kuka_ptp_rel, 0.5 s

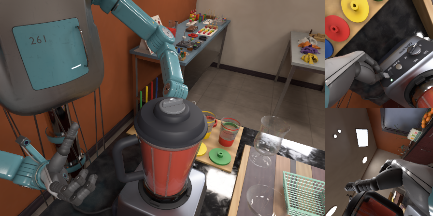R joints 15 28 -45 83 59 47 75, 508 -154 319, 49 71 51, 79 -61 8, 73, tips 71 -6 112, 23 80 105, 5 84 111. L joints 43 37 -70 81 79 -46 137, 470 97 113, 27 -91 -31, 9 -30 95, 0, tips 9 -45 122, 21 -43 121, 6 -44 68. Torso joints 570. Base. Camera 793 -310 651, -51 65 -56, 76 64 5

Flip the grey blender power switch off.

R: PTP_REL {A1 -0.21, A2 0.12, A3 0.04, A4 0.29, A5 0.00, A6 0.08, A7 -0.11}
R: GRIP(72.5)
L: PTP_REL {A1 0.23, A2 2.71, A3 -1.96, A4 5.62, A5 -2.11, A6 1.05, A7 4.75}
L: SET_thumb({thumb_x -0.1, thumb_y -2.6, thumb_z -0.7})
L: SET_index({index_x 0.1, index_y 1.9, index_z -1.4})
L: SET_middle({middle_x 0.0, middle_y -0.5, middle_z 0.9})
